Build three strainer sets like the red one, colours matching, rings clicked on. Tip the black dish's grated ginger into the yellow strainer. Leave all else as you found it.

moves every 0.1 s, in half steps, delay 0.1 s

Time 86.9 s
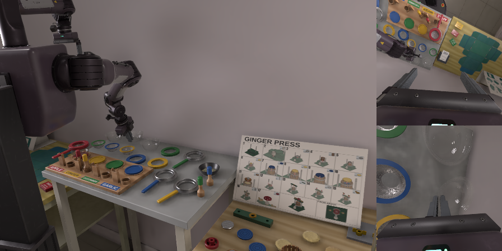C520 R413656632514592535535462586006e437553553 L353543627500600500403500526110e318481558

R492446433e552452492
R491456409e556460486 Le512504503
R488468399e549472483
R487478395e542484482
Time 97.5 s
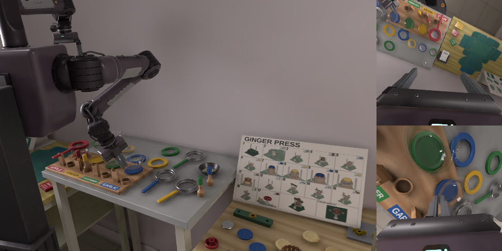C520 R424652540530592523573462557006e458545546 L353543627500600500403500526110e319482557

R499506498
hold
hold
hold
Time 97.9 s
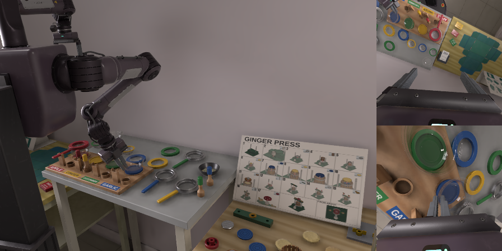C520 R424653540530592523573462557009e458546546 L353543627500600501403500526110e319482557

hold
hold
hold
hold
R495486494 L505516496501510502460
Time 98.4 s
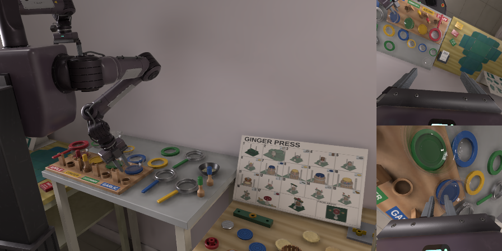C520 R424653540530592523573462557024e458546546 L353543627500600500403500526110e319482557

R491472491 L511534499502520504460e504506507
R489456487497500504500 L516556501504526507460e502510513
R496444482491500509500e535448481 L521572501504532509500e502518521
R524450481487500515500e583430442 L523578502504532507460e499528530
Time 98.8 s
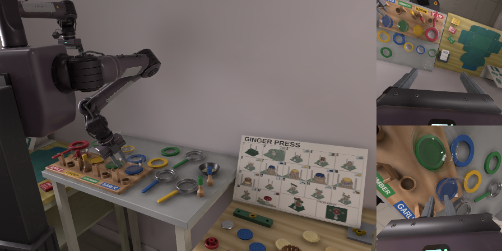C520 R422646538528594522574465557024e458542546 L356553627496600502409495541101e318482558

R551464482484502521500e624434390 L523576502504532505460
R562478481481502525500 L523576502505532506460
R562488481481500525500 L525578501506532508460
R548496485485498523500 L525580501505534506500e509544536
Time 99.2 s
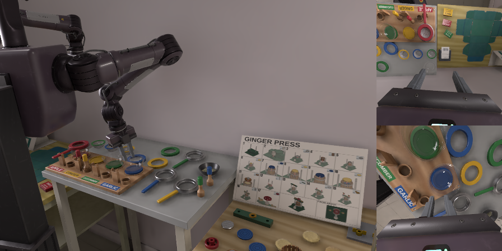C520 R433639535513599509578484560024e482529524 L361571629491599507422489562061e317488564

R532498489487500520500e544520394 L520584504507534505500e507552541
R515498495490500512500e524522435 L516586510507534505500e508554539
R504498498 L516586510506536504500e509556536
L520586508508536503500e510558533
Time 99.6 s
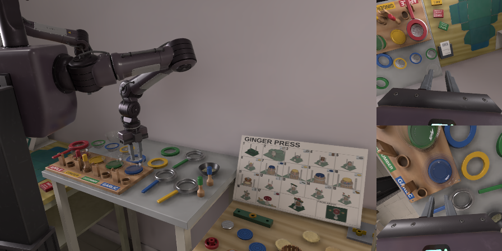C520 R440639533500600501579500561024e493532499 L367589630489598514442482580030e318497572

R497500499500500500500 L521586507509534505500e510562531
R498498496 L524582504509534505500e510566529
L524582504508536503500e511566526
L523584506510534502500e509568522
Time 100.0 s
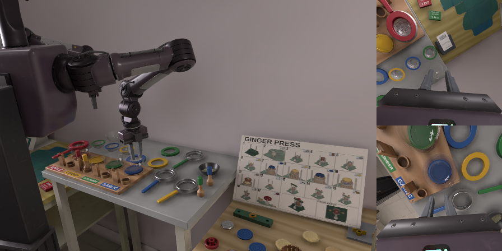C520 R440639533500600500579500561024e494532499 L372609632491597522466476591030e320511578

L521586507510534502500
L521586507509536500500
L522584509509536500500
L522582509509534500500e504570509
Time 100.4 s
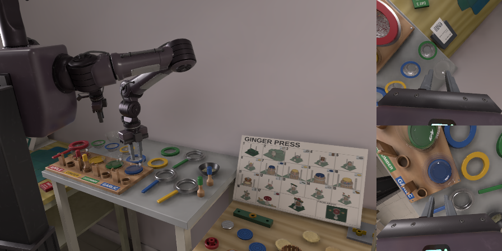C520 R440639533500600500579500561024e494532499 L378628634497595530492469595030e322523582

L522580509510536497500e492586511
L516568510508532498500e491570504
L509550509508524498500e496548500
L504526505505516497500e500528500
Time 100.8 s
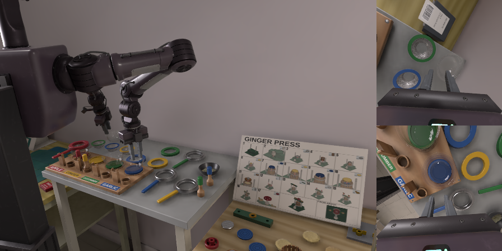C520 R440639533500600500579500561024e494532499 L383645637506593536516464592030e322539584

L500510500e504514500
Le504510500
hold
hold
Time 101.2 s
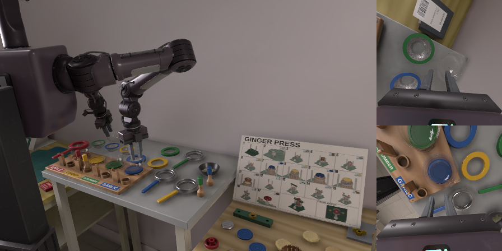C520 R440639533500600500579500561024e494532498 L384647637508593537520462590030e321542584

L496504500
L497516504
L498526505
L499530507e511538495
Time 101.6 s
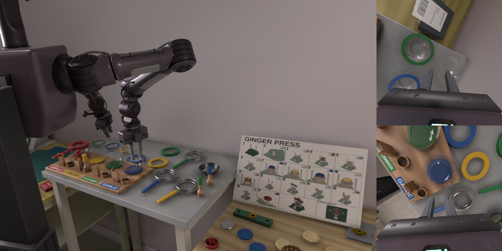C520 R440639533500600500579500561024e494532499 L384650638508593537520462590030e321543584

L497528508e511538495
L497526508e520532495
L499522507
L500514504500500500470
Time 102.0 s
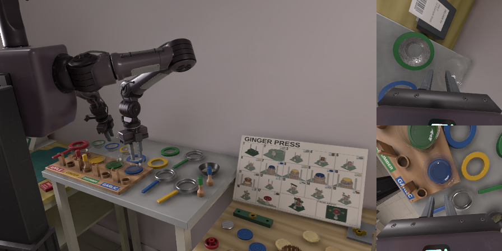C520 R440639533500600500579500561024e494532499 L384656641508593537520462590030e323550583

L498506501
L497502499
hold
hold
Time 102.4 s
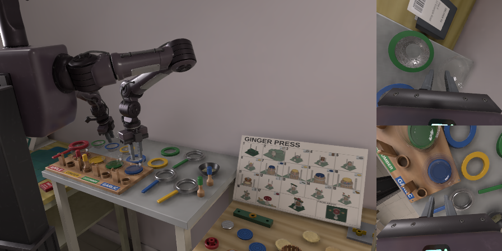C520 R440639533500600500579500561024e494532499 L384658641508593537520462591019e325552582

L497498499
hold
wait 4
L496498497
L494496496
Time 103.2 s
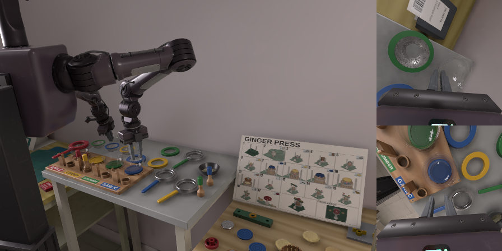C520 R440639533500600500579500561024e494532499 L384658641508593537520462591006e325552582

hold
hold
L496494497
L497480495
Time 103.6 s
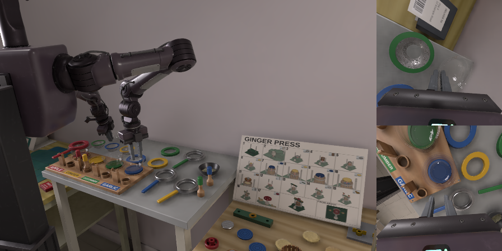C520 R440639533500600500579500561024e494532499 L384658641508593536520463591006e325552582

L497462488502504499500
L493448463502508499500
L490442434500510500500
L488444417500510500500
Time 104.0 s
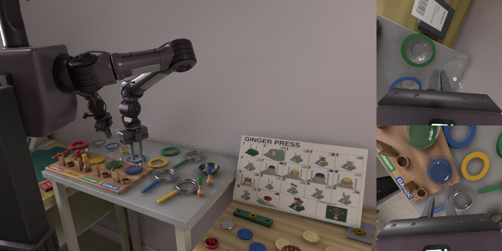C520 R440639533500600500579500561024e494532499 L383650636510592537523462589006e319546584

L488450408500510500500e460460504
L488456403500512500500e466460499
L487462400500512500500
L487468400500512500500
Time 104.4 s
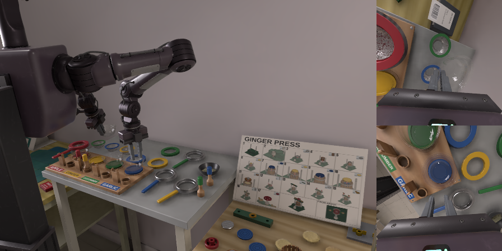C520 R440639533500600500579500561024e494532498 L381639615513592536531462587006e309537584

L486472398498512501500
L485478396498510501500e493486499
L487486395500510500500e502488499
L488498394500512500500
